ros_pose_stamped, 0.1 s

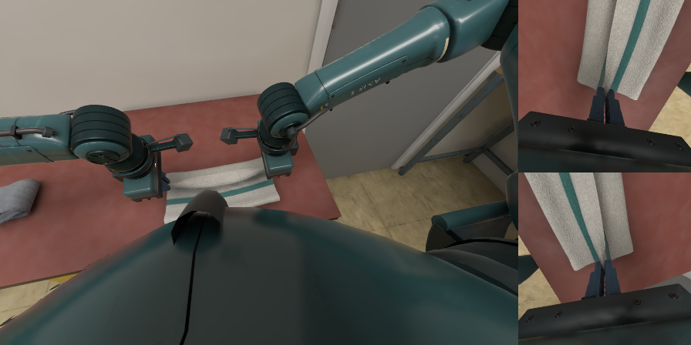R 373 -98 271, 22 0 -97, 97 -1 22, 4. L 376 145 272, 23 0 -97, -97 0 -23, 4. Base. Camera 99 -15 671, 55 -12 -83, -21 -98 0
right_pose: {position: {x: 0.3734, y: -0.0983, z: 0.2709}, orientation: {x: 0.707, y: 0.699, z: 0.079, w: 0.079}}
right_gripper: {position: 0.0043}
left_pose: {position: {x: 0.3758, y: 0.1454, z: 0.2721}, orientation: {x: -0.702, y: 0.703, z: -0.079, w: 0.081}}
left_gripper: {position: 0.0045}
base: {forward: 0.0000, left: 0.0000, turn_left: 0.000}

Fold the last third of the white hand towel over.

right_pose: {position: {x: 0.3464, y: -0.0988, z: 0.2422}, orientation: {x: 0.705, y: 0.693, z: 0.105, w: 0.109}}
right_gripper: {position: 0.0000}
left_pose: {position: {x: 0.3490, y: 0.1448, z: 0.2438}, orientation: {x: -0.698, y: 0.699, z: -0.109, w: 0.111}}
left_gripper: {position: 0.0000}
base: {forward: 0.0000, left: 0.0002, turn_left: 0.000}
